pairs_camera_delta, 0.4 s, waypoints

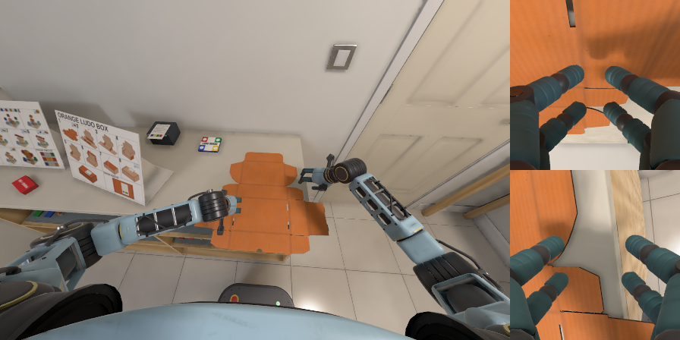R 229 47 723, -26 20 94, 91 38 17, 50, tips 19 -33 131, 19 33 131, -19 33 131, -19 -33 131. L -100 132 656, 3 17 98, -100 -5 5, 16, tips 18 16 131, 19 -17 132, -19 -16 131, -19 16 131. Base. Head 4 52. Camera 1446, 0 -62 -79

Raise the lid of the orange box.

R: position x=-9 y=-37 z=+20 rotation rx=-2.8 ry=-11.2 rz=+15.7 grip=+1 thumb thumb_x=+0 thumb_y=+0 thumb_z=+0 index index_x=+0 index_y=+0 index_z=+0 middle middle_x=+0 middle_y=+0 middle_z=+0 ring ring_x=+0 ring_y=+0 ring_z=+0 | L: position x=+64 y=+60 z=-49 rotation rx=-0.1 ry=+0.1 rz=+0.0 grip=-1 thumb thumb_x=+0 thumb_y=+0 thumb_z=+0 index index_x=+0 index_y=+0 index_z=+0 middle middle_x=+0 middle_y=+0 middle_z=+0 ring ring_x=+0 ring_y=+0 ring_z=+0 | base forward=+0 left=+0 turn_left=+0.0
